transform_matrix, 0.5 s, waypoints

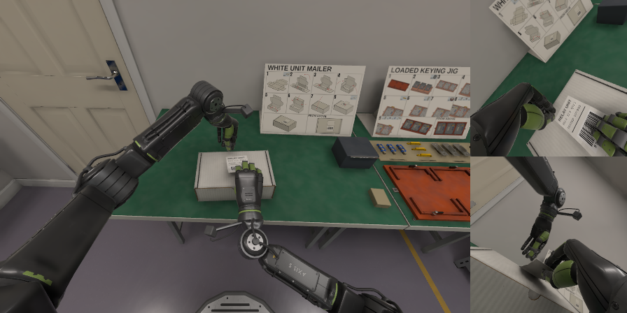R 478 -18 118, 90 4 -44, 44 1 90, 0, tips 16 40 124, 21 51 125, 4 52 125, -12 51 121, -27 49 109. L 572 18 129, -24 1 -97, -90 39 22, 0, tips 14 -42 124, 21 -52 126, 4 -51 125, -12 -51 121, -27 -53 109. Base. Head 0 47. Camera 103 0 584, 68 0 -73, 0 -100 0
right matrix: -0.040 0.435 0.899 0.478 0.999 0.013 0.039 -0.018 0.005 0.900 -0.435 0.118; gripper: 0.000; thumb: 0.016 0.040 0.124; index: 0.021 0.051 0.125; middle: 0.004 0.052 0.125; ring: -0.012 0.051 0.121; little: -0.027 0.049 0.109
left matrix: -0.377 -0.896 -0.236 0.572 -0.922 0.386 0.009 0.018 0.083 0.221 -0.972 0.129; gripper: 0.000; thumb: 0.014 -0.042 0.124; index: 0.021 -0.052 0.126; middle: 0.004 -0.051 0.125; ring: -0.012 -0.051 0.121; little: -0.027 -0.053 0.109
base: 0.000 0.000 0.000
head: -0.001 0.819

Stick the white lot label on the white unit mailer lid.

right matrix: -0.041 0.436 0.899 0.473 0.999 0.014 0.038 -0.018 0.004 0.900 -0.436 0.102; thumb: 0.017 0.046 0.122; index: 0.020 0.046 0.124; middle: 0.005 0.050 0.124; ring: -0.013 0.051 0.121
left matrix: -0.369 -0.899 -0.234 0.580 -0.926 0.377 0.011 -0.021 0.079 0.221 -0.972 0.116; thumb: 0.014 -0.047 0.122; index: 0.021 -0.049 0.125; middle: 0.004 -0.051 0.124; little: -0.028 -0.053 0.109
base: -0.001 0.001 0.000
